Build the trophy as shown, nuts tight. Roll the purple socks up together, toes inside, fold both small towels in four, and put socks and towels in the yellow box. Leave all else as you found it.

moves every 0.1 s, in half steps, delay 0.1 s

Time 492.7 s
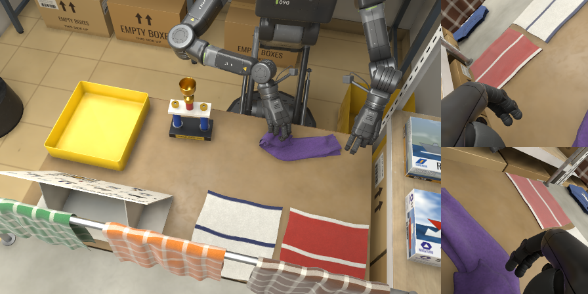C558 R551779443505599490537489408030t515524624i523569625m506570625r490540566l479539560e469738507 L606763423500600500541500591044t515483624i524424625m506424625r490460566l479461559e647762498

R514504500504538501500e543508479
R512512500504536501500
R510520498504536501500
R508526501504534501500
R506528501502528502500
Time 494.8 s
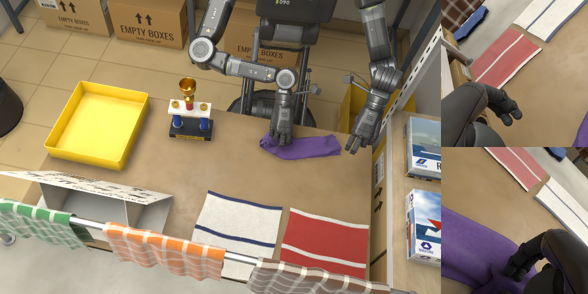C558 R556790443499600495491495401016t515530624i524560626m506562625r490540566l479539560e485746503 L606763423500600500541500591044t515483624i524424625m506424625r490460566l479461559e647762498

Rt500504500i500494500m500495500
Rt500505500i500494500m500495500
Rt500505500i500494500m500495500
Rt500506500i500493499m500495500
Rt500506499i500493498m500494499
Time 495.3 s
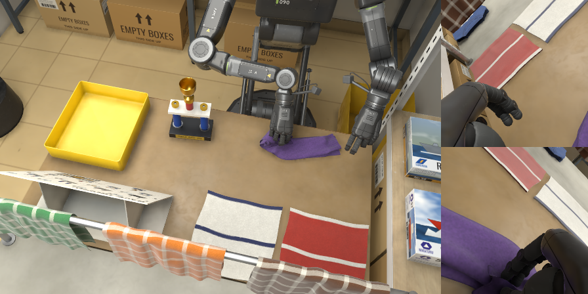C558 R556790443499600495491495401004t515535625i524553626m506555626r490540566l479539560e485746503 L606763423500600500541500591044t515483624i524424625m506424625r490460566l479461559e647762498

Rt500507499m500494499
Rt500504499m500494499
Rt500509497i498497499m499496498
Rt502522492i496491496m498491494r500500498l500500498
Rt503533485i494485493m498486491r500500497
Rt504536483i494483492m499484490l501500497
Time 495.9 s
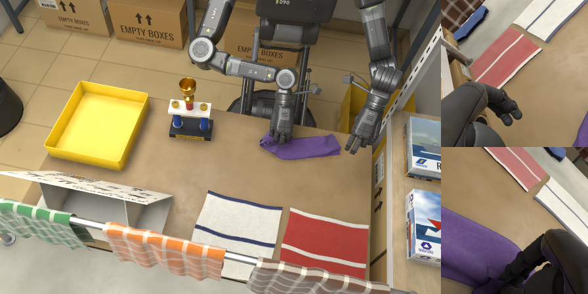C558 R556790443499600495491495401000t515536625i524550626m506552626r490540566l479539559e485746503 L606763423500600500541500591044t515483624i524424625m506424625r490460566l479461559e647762498

Rr500500497
Ri493485493r500500497l501501497
hold
Rr500500497l500500498
Rl500500498
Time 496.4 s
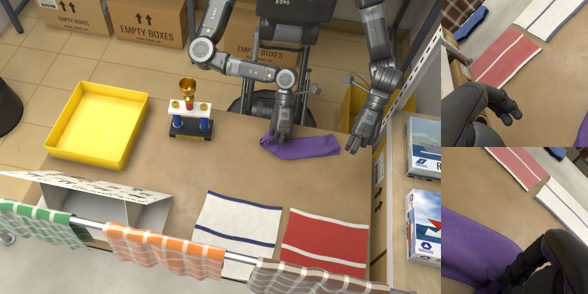C558 R556790443499600495491495401000t514538625i523549625m505550625r490540560l479540555e485746503 L606763423500600500541500591044t515483624i524424625m506424625r490460566l479461559e647762498

Rr500501497l500500498
Rl500501498
Rr500501498l500501498
Rr500501498
R498490502l500501499
R496480503r500501499
R494466503500502500500r500502499e495482493
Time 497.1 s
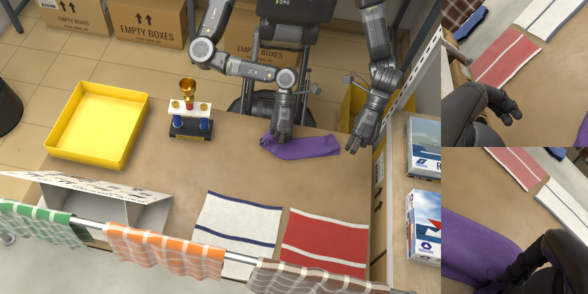C558 R556789443499600495491495401000t514538625i523549625m505550625r490542556l478541551e485746503 L606763423500600500541500591044t515483624i524424625m506424625r490460566l479461559e647762498

R492458503500504500500e494478491
R489452506500508500500e492480491
R483454509500512500500e493484493
R479456509502514500500
R476458512502516500500
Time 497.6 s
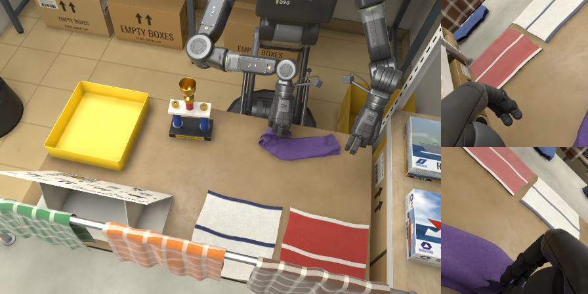C558 R553779444499600495485495401000t514538625i523549625m505550625r490543556l478542551e484742501 L606763423500600500541500591044t515483624i524424625m506424625r490460566l479461559e647762498

R474460512502516500500
R474462514502516500500
R470464515502518500500
R468470517502518500500
R464474518504520499500
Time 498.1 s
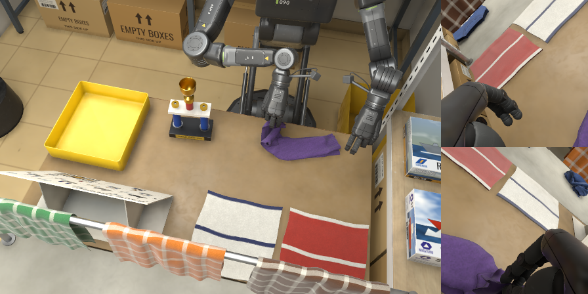C558 R546770447499600497471497404000t514538625i523549625m505550625r490543556l478542551e482739501 L606763423500600500541500591044t515483624i524424625m506424625r490460566l479461559e647762498

R463476520504520499500
R463478520504518499500
R469482519502516500500e483490505
R476486514502512500500e484486503
R485488508500508500500e488484500
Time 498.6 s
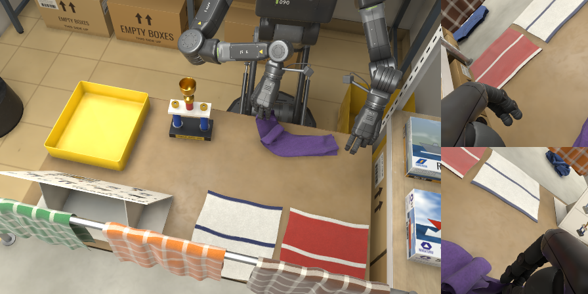C558 R538766451500600499456499410000t514538625i523549625m505550625r490543556l478542551e478738502 L606763423500600500541500591044t515483624i524424625m506424625r490460566l479461559e647762498

R491494506502504500500e494490499
hold
hold
hold
hold
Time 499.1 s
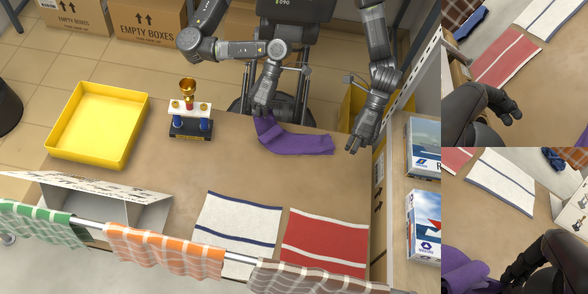C558 R536765452500600500454500411000t514538625i523549625m505550625r490543556l478542551e476736502 L606763423500600500541500591044t515483624i524424625m506424625r490460566l479461559e647762498

hold
hold
hold
hold
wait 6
L493504507498496500500
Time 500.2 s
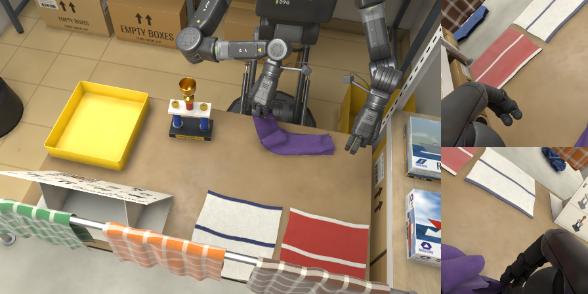C558 R536765452500600500454500411000t514538625i523549625m505550625r490543556l478542551e476736502 L606763423500600500541500591044t515483624i524424625m506424625r490460566l479461559e647762498

L486510512498492500500
L477518520498486500500
L472524525500480500500
L464532530500476500500
L463534532498474500500
